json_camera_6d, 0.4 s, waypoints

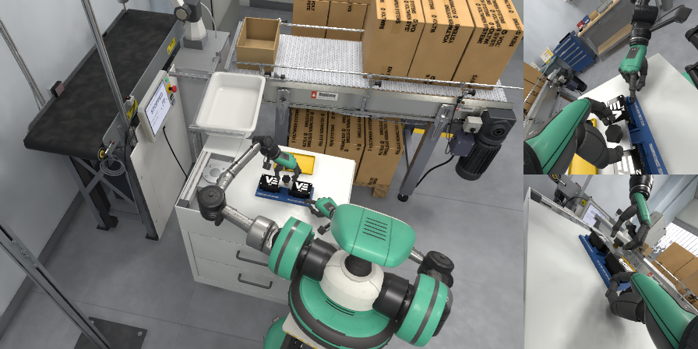R 225 162 1722, -17 37 91, -46 -85 26, 0, tips 32 78 95, 29 110 122, 5 40 64, -10 37 58, -22 37 54. L 102 14 1717, -2 64 77, -100 -2 -1, 45, tips 15 -16 124, 24 -76 125, 6 -76 125, -10 -40 66, -21 -39 60. Base. Camera 1433, 1 -63 -77
{"right": {"position": [0.225, 0.162, 1.722], "rotation": [-0.871, 0.375, -0.318, -0.460, -0.851, 0.255], "gripper": 0.000, "thumb": [0.032, 0.078, 0.095], "index": [0.029, 0.110, 0.122], "middle": [0.005, 0.040, 0.064], "ring": [-0.010, 0.037, 0.058], "little": [-0.022, 0.037, 0.054]}, "left": {"position": [0.102, 0.014, 1.717], "rotation": [-0.009, 0.766, -0.643, -1.000, -0.023, -0.013], "gripper": 0.045, "thumb": [0.015, -0.016, 0.124], "index": [0.024, -0.076, 0.125], "middle": [0.006, -0.076, 0.125], "ring": [-0.010, -0.040, 0.066], "little": [-0.021, -0.039, 0.060]}, "base": [0.000, 0.000, 0.000]}

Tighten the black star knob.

{"right": {"position": [0.225, 0.162, 1.723], "rotation": [-0.871, 0.375, -0.316, -0.461, -0.848, 0.263], "gripper": 0.000, "thumb": [0.033, 0.079, 0.094], "index": [0.029, 0.106, 0.122], "middle": [0.005, 0.040, 0.063], "ring": [-0.010, 0.037, 0.058], "little": [-0.022, 0.037, 0.054]}, "left": {"position": [0.102, 0.013, 1.717], "rotation": [0.757, 0.509, -0.410, -0.654, 0.576, -0.490], "gripper": 0.045, "thumb": [0.015, -0.016, 0.124], "index": [0.024, -0.076, 0.125], "middle": [0.006, -0.076, 0.125], "ring": [-0.010, -0.040, 0.066], "little": [-0.021, -0.039, 0.060]}, "base": [0.000, -0.001, 0.000]}
